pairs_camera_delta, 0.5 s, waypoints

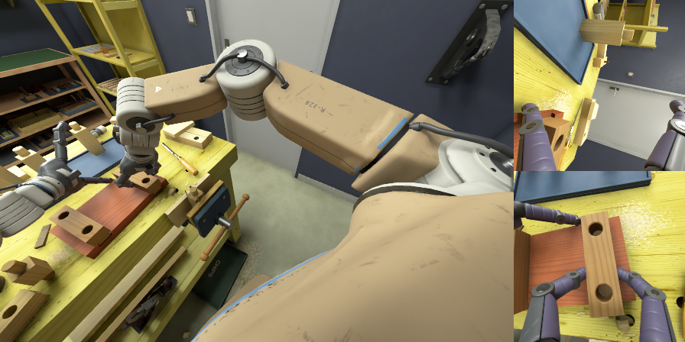R -361 28 529, -50 48 72, 54 -48 69, 39, tips 0 -24 143, 0 32 146. L -494 -47 523, -8 -55 83, -19 -81 -56, 126, tips 0 102 126, 0 -98 133. Base. Head -40 48. Camera 1365, 0 -67 -74

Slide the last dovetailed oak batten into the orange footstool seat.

R: position x=-15 y=-3 z=+3 rotation rx=-0.5 ry=-1.6 rz=-0.1 grip=-15 thumb thumb_x=+0 thumb_y=+22 thumb_z=-8 index index_x=+0 index_y=-42 index_z=-17 | L: position x=+12 y=+4 z=+7 rotation rx=-0.2 ry=+2.3 rz=-2.6 thumb thumb_x=+0 thumb_y=+0 thumb_z=+0 index index_x=+0 index_y=-15 index_z=-20 | base forward=+0 left=+0 turn_left=+0.0
